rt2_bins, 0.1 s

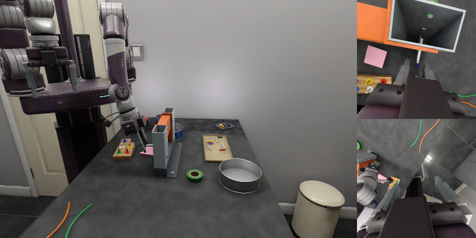R 332 -112 369, 0 0 -100, 0 -100 0, 94. L 358 138 121, 21 24 -95, 76 -65 0, 35. Base. Camera 1036 -152 501, -78 53 -35, 57 83 -1

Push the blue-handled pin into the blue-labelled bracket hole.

0 128 128 128 128 128 128 0 128 128 128 128 128 128 254 128 128 128
